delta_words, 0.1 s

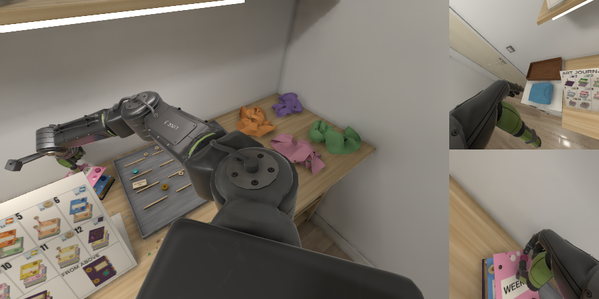R -524 548 451, 5 100 2, -70 2 71, 5, tips 18 32 107, 18 60 108, 7 45 64, -11 43 56, -22 41 51. L -515 98 -174, 0 100 0, 97 0 -26, 96, tips 15 12 123, 21 -106 124, 4 -106 125, -13 -107 122, -28 -104 102. Base. Head -75 45. Camera 622, 0 70 71, 100 0 0

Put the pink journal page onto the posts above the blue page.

R right 1 down 2 close 5t500505498i501495498m500500500r500500500l501500500 L right 0 tipaway 0 B500500500
